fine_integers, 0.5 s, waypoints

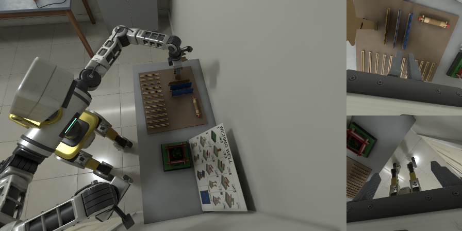R 450 -143 449, 0 0 -100, -10 -100 0, 110. L 366 564 270, 15 6 -99, 58 -82 4, 13. Base. Camera 584 -62 1123, -13 38 -92, 91 42 4
44990,-14340,44913,31351,-1495,53,11000,36610,56448,26954,-29725,-9495,-2607,1271,0,0,0

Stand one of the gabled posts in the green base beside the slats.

45002,-14335,44909,31344,-1495,53,11000,32454,68063,28831,-29609,-9701,-2763,1271,-27,2,-1
